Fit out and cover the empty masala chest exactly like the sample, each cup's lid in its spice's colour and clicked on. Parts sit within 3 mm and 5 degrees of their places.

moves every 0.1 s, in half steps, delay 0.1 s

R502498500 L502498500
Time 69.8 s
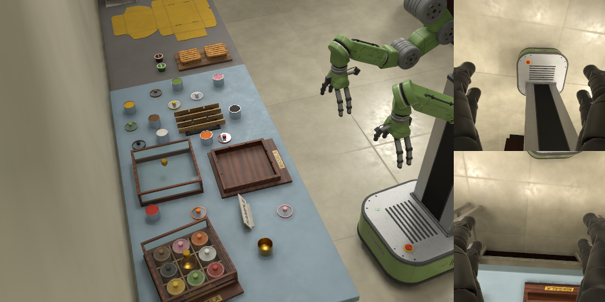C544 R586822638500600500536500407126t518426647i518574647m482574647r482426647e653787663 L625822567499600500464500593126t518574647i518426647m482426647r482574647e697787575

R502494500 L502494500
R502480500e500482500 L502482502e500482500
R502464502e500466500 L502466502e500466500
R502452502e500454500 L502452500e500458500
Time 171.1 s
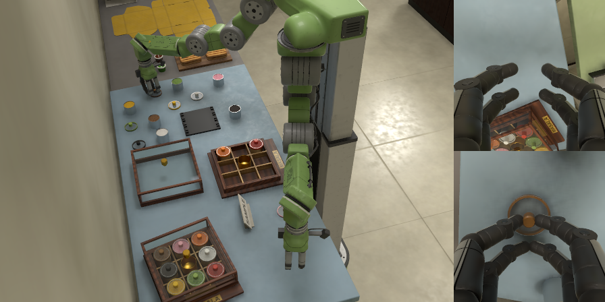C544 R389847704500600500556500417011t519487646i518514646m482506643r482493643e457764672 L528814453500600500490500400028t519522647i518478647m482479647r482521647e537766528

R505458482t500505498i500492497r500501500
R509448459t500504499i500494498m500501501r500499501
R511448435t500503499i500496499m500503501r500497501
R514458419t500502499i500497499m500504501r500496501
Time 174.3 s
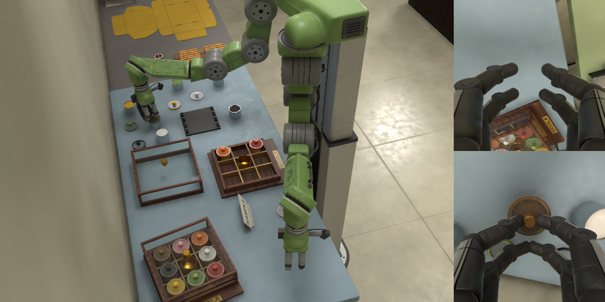C544 R394837648502600499556499417009t519489645i518513646m482504642r482495642e471775646 L528814453500600500490500400028t519522647i518478647m482479647r482521647e537766528

R506476500
hold
R502496502
hold
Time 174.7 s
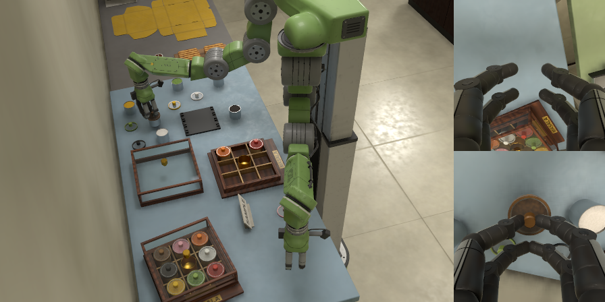C544 R395834648501600499556499417009t519489645i518513646m482504642r482495642e472775646 L528814453499600500490500400028t519522647i518478647m482479647r482521647e537766528

hold
hold
hold
R502498502
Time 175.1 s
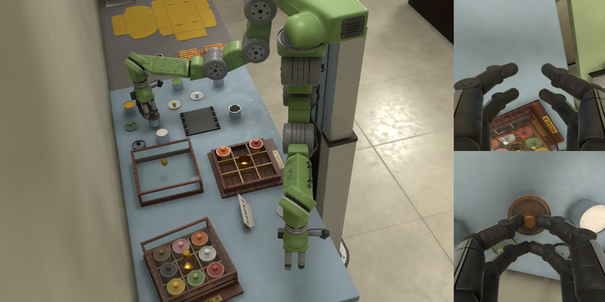C544 R395835648501600499556499417009t519489645i518513646m482504642r482495642e471774646 L528814453500600500490500400028t519522647i518478647m482479647r482521647e537766528

hold
Rt499530482m500467476
R500500502
hold
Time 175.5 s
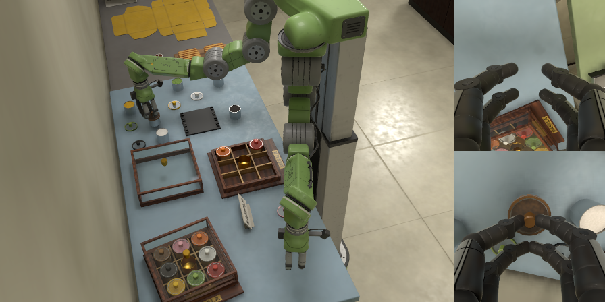C544 R395834648501600499556499417009t518489645i518513646m482504642r482495642e471774646 L528814453500600500490500400028t519522647i518478647m482479647r482521647e537766528

hold
hold
R504494500
R508474495
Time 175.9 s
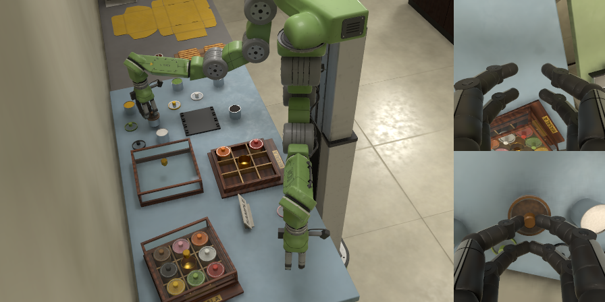C544 R395835648501600499556499417009t518488645i518513646m482504642r482495642e471774646 L528814453500600500490500400028t519522647i518478647m482479647r482521647e537766528

R515452487
R534440467
R554442446
R567452433
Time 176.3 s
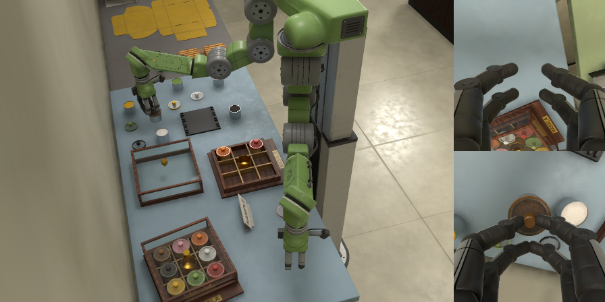C544 R400825643500600499556499417009t518488645i518513646m482504642r482495642e475773645 L528814453500600500490500400028t519522647i518478647m482479647r482521647e537766528

R572466426
R576478422
R576486422500500498500
R574492422
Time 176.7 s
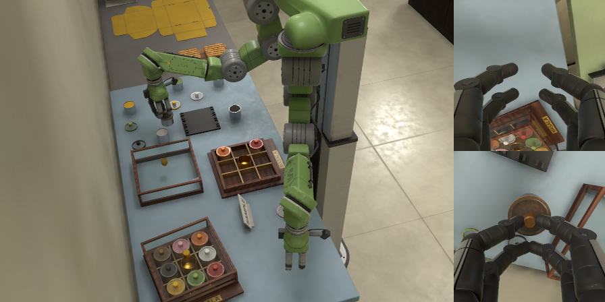C544 R415818626500600500556500417009t518488645i518513646m482504642r482495642e487774640 L528814452500600500490500400028t519522647i518478647m482479647r482521647e537766528

R574496422
R576498422
R578498422
R578500422
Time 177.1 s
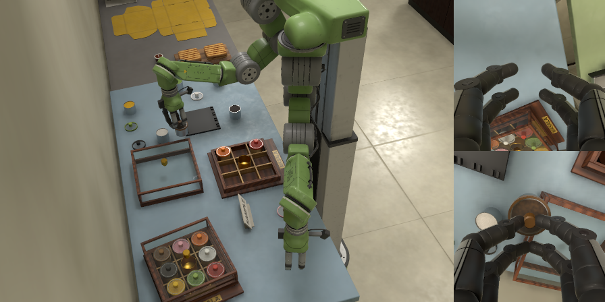C544 R433817607500600500556500417009t518489645i518513646m482504642r482495642e500776638 L528814452500600500490500400028t519522647i518478647m482479647r482521647e537766528

R578500422498500500500
R576500422e526502498
R576500424e520494496
R576500422500500498500e511498491
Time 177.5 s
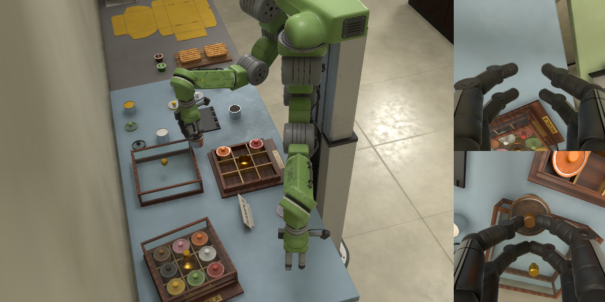C544 R447817592499600500556500417009t518489645i518513646m482504642r482495642e505777637 L528814452500600500490500400028t519522647i518478647m482479647r482521647e537765528

R578500424e507504485
R578500424e505504482
R576500422e502498476
R574500424t501530482i499456469r500533476e502496470
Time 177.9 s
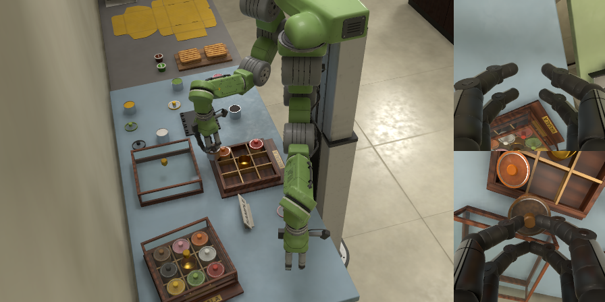C544 R465817572499600501556501417008t518489645i518513646m482504642r482495642e507777633 L528814452500600500490500400028t519522647i518478647m482479647r482521647e537766528

R571498428e502498470
R558498443i499456469
R541498461i499456469
R523498480i499456469
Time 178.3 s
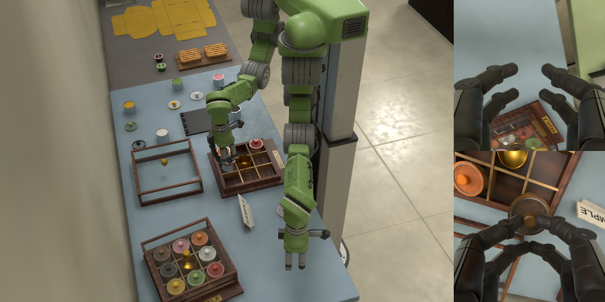C544 R476817560499600501556501417009t519489645i518513646m482504642r482495642e507776628 L528814452500600500490500400028t519522647i518478647m482479647r482521647e537766528

Ri499456469
hold
hold
hold
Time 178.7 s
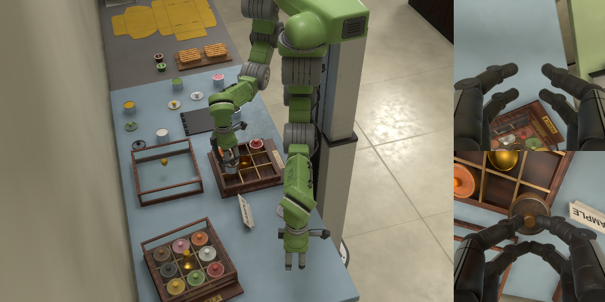C544 R478817558500600500556500417009t519489645i518513646m482504642r482495642e507777626 L528814452500600500490500400028t519522647i518478647m482479647r482521647e537766528

R498518502498500500500
R496538500496500498500
R498550502
R500554502
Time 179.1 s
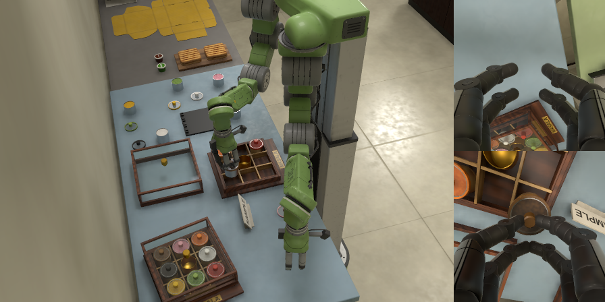C544 R477823558501600499556498417008t519489645i518513646m482504642r482495642e507779627 L528814452499600500490500400028t519522647i518478647m482479647r482521647e537766528

R500550504
R502538502
R502528502
R502520502t500523488i499465479m500474483r500526483
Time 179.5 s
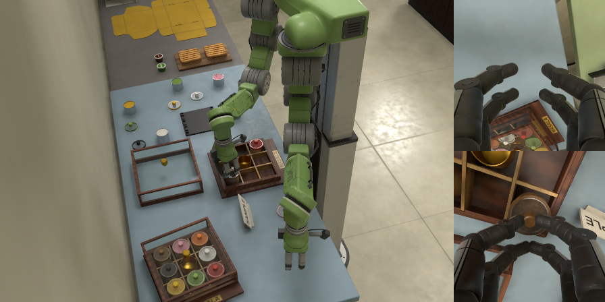C544 R477834558501600499556498417008t519489645i518513646m482504642r482495642e507785628 L528814452500600500490500400028t519522647i518478647m482479647r482521647e537766528

R502512504t500508497i500487495m500490496r500510496
R500504504t500499500i500500501m500500501r500500501
Rt500499500i500501500m500501500r500499500
R500502502t500499499i500501499m500501499r500499499
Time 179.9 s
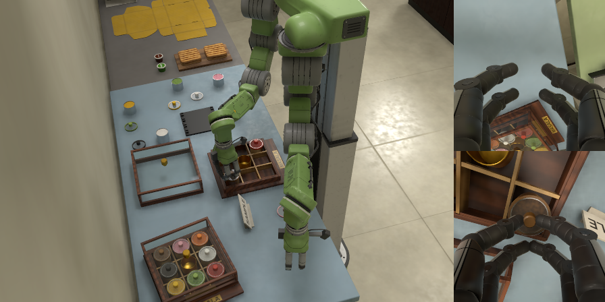C544 R477835558501600498556498417012t519487646i518514646m482506644r482493644e508785629 L528814452499600500490500400028t519522647i518478647m482479647r482521647e537766528

Rt500498500i500502500m500501499r500499499
R500500502t500494500i500505500m500507500r500493500
R500498502t500492501i500507501m500511502r500490502
R500496504t499491501i500508501m500511503r500489503
R502496504t499493501i500504500m500509502
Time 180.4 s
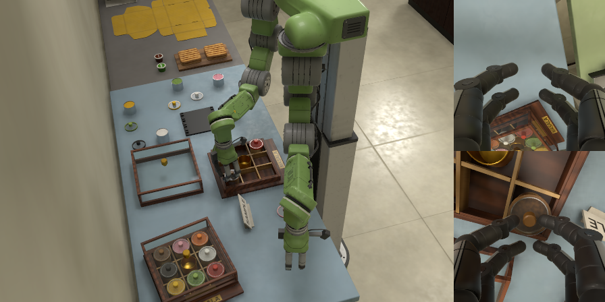C544 R477835558501600498556498417024t519480646i518520646m482514644r482486644e508785629 L528814452500600500490500400028t519522647i518478647m482479647r482521647e537766528

Rt499498501i500501500m500505502r500495502
Rt500502500i500499500m500503501
hold
R500496502m500501500r500499500
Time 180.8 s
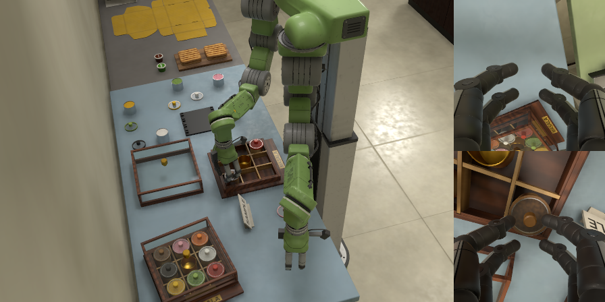C544 R477835558501600498556498417028t518478646i518522647m482521647r482479647e508785629 L528814452500600500490500400028t519522647i518478647m482479647r482521647e537766528

R500484502t500501500
R498468504
R481458514
R460454527
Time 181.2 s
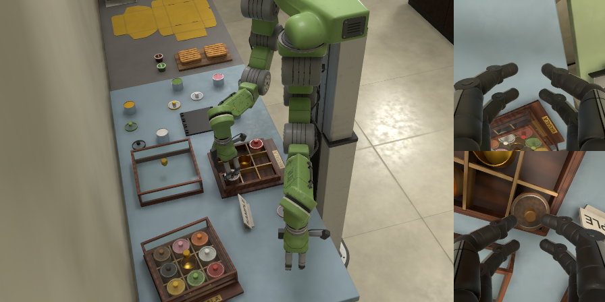C544 R477830559501600498556498417027t518479646i518522647m482521647r482479647e507784629 L528814452500600500490500400028t519522647i518478647m482479647r482521647e537766528

R435460543
R416472553
R408482559
R406486559502500502500
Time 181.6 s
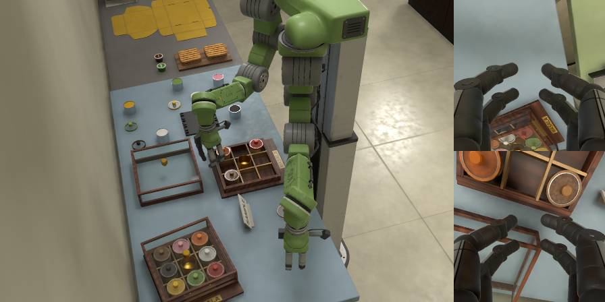C544 R461823568501600498556497417027t518479646i518522647m482521647r482479647e505780630 L528814452499600500490500400028t519522647i518478647m482479647r482521647e537766528

R406490559
R406494559
R404496560502500502500
R405496562
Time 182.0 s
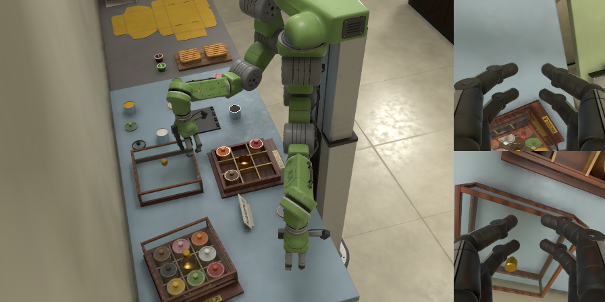C544 R441821581501600498556498417027t518479646i518522647m482521647r482479647e498778630 L528814452499600500490500400028t519522647i518478647m482479647r482521647e537766528

R407498561e454482498
R406500559e450482500
R404502560e442486501
R407506561e440486501
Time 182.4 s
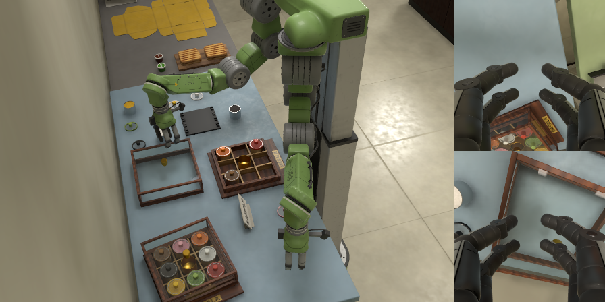C544 R420821594501600499556498417027t518479646i518522647m482521647r482479647e488774629 L528814452499600500490500400028t519522647i518478647m482479647r482521647e537765528

R406508559
R406512559502500504500
R408520559
R410528557
